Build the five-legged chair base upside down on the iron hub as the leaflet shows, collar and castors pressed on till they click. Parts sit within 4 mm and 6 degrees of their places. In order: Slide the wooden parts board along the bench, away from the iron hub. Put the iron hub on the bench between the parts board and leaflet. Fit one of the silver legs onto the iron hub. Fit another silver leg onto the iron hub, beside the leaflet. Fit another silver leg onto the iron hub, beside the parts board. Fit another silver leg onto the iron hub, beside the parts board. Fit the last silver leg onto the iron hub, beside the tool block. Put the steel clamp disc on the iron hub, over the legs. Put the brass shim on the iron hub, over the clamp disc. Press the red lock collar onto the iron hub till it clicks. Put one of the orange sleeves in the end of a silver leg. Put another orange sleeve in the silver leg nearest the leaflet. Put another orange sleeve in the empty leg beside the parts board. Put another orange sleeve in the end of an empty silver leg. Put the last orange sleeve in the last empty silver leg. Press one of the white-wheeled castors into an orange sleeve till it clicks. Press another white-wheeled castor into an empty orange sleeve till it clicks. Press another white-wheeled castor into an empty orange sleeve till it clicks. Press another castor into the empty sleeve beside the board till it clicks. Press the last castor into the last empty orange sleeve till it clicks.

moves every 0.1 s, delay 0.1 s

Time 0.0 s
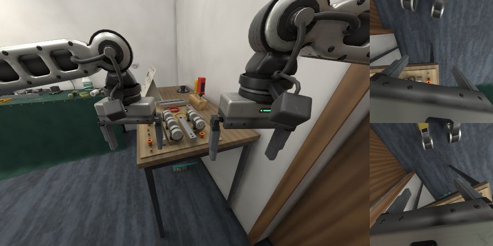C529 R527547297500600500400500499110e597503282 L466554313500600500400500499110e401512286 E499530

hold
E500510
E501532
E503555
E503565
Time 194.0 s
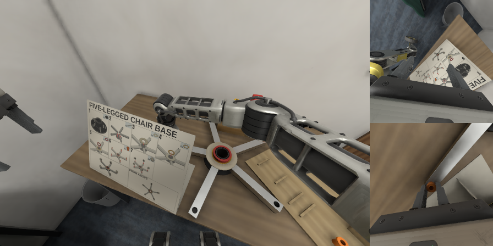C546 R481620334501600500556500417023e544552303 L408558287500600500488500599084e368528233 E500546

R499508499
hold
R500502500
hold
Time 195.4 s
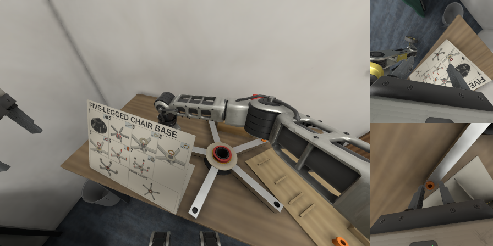C546 R485614334500600500556500417037e552548305 L408558287500600500488500599084e368528233 E500546

R551481503500499501500
R554485502
R555487502
R555488503
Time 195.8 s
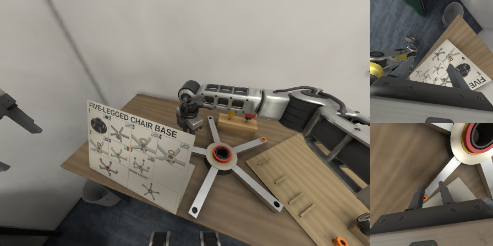C546 R507606336499600501557501418037e575544303 L408558287500600500488500599084e368528233 E500546

R555488503
R555488503499499499500
R555488502
R555488502500499500500
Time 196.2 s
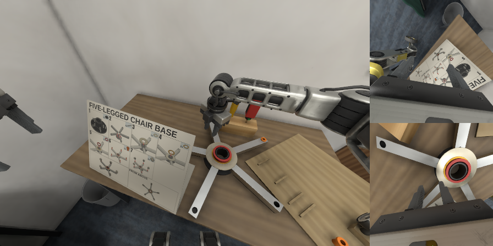C546 R531601337500600500558500418037e593541295 L408558287500600500488500599084e368528233 E500546

R555488503
R555488503
R554488503
R553488503500499499500
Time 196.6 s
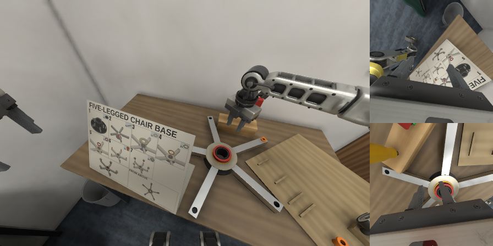C546 R555596338499600500558501419037e606538284 L408558287500600500488500599084e368528233 E500546

R552489502
R545491502
R534493502
R523494501
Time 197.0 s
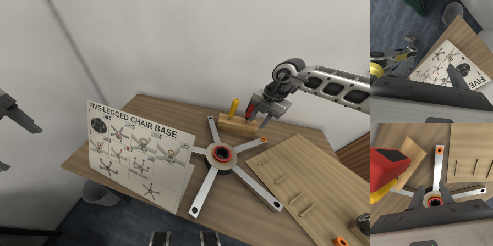C546 R575592339500600500559501419037e613535277 L408558287500600500488500599084e367528233 E500546

R516496501
R510498501
hold
hold
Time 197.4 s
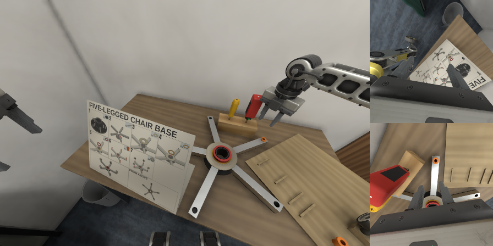C546 R581590339500600500559500419037e614535275 L408558287500600500488500599084e368528233 E500546

hold
B497500496
B487500484
B472501468
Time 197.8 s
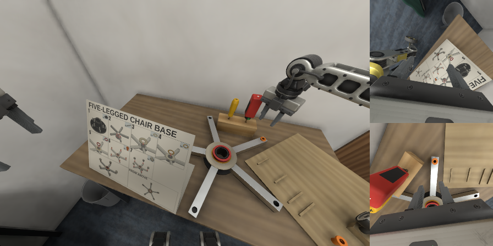C546 R581590339500600500559500419037e615535274 L408559287500600500488500599084e368528232 E500546

R502499497 L501499498 B458502453
L501499498 B448503441
B442503434
R500500499 L500500500 B440503431
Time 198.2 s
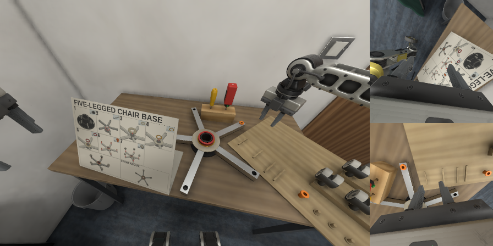C546 R582590339500600500559500419037e615535274 L408558288500600500488500599084e368528233 E500546

B442503433
B448503440
B458503451
B471502466
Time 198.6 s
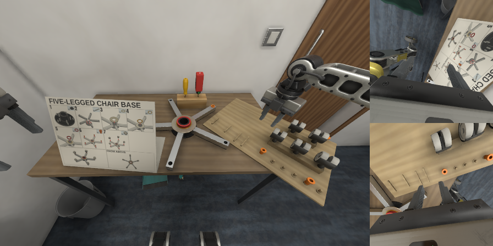C545 R582590339500600501559501419037e615535275 L408558288500600500488500599084e367528234 E500546

R499501502 B485501482
R498501503 L499501501
R498501503499499500500
R499500501
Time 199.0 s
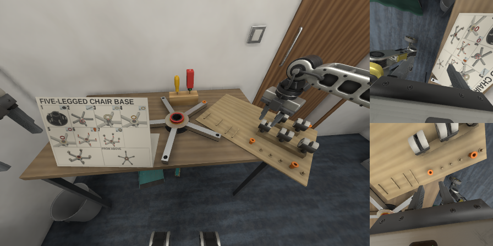C546 R581590339500600500559500420037e614535275 L408558287500600500488500599084e368528233 E500546

R500499499500500500500
hold
hold
R501501499500501500503
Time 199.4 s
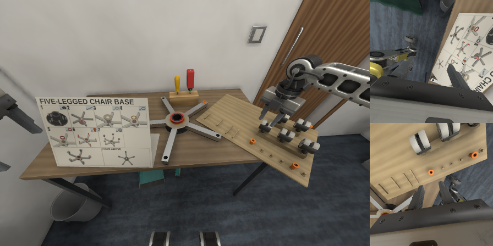C546 R581590339500600500559500420037e614535275 L408558287500600500488500599084e368528233 E500546

R505504495500503500500
R511510489500507500500
R520517480500513500500
R527523472500517500500
